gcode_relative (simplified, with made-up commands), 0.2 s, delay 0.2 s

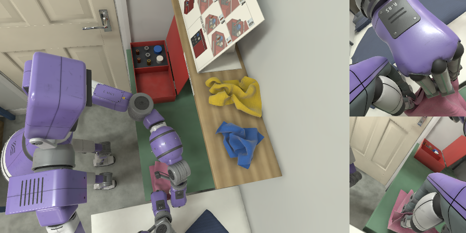R 385 -260 99, 0 9 -100, -2 100 9, 0, tips 13 40 125, 21 49 125, 2 49 126, -12 45 121. L 465 -259 99, -1 9 -100, -2 100 9, 0, tips 14 -43 124, 22 -53 125, 6 -52 127, -13 -47 122. Base. Camera 364 -247 1113, 15 34 -93, 98 -15 11

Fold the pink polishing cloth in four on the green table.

T1 G91 G1 X-2.2 Y-13.1 Z-15.3 A-2.4 B-0.2 C0.0 S0.0
T2 G91 G1 X-2.7 Y-12.3 Z-15.5 A-2.4 B-0.3 C0.0 S0.0
